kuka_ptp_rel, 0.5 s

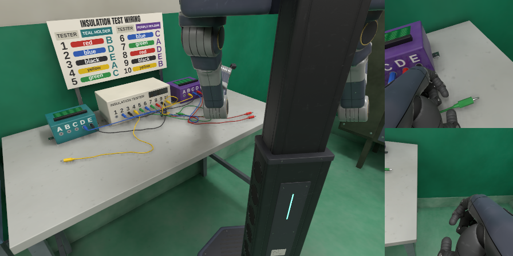R joints 67 29 -32 99 55 -97 -12, 443 -339 154, -4 40 -91, 100 9 0, 12, tips 17 28 106, 17 66 108, 6 43 74, -10 40 66, -21 39 59. L joints -25 29 11 66 -25 -57 67, 634 68 22, 25 -32 -92, -79 -62 0, 12, tips 18 -28 106, 17 -66 108, 6 -44 75, -10 -40 66, -21 -39 60. Torso joints 662. Base. Camera -599 273 532, 87 -3 -50, -6 -100 -3

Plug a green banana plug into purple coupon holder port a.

R: GRIP(12.1)
L: PTP_REL {A1 0.31, A2 2.70, A3 -0.64, A4 -6.63, A5 -0.67, A6 4.62, A7 0.67}
L: GRIP(13.0)
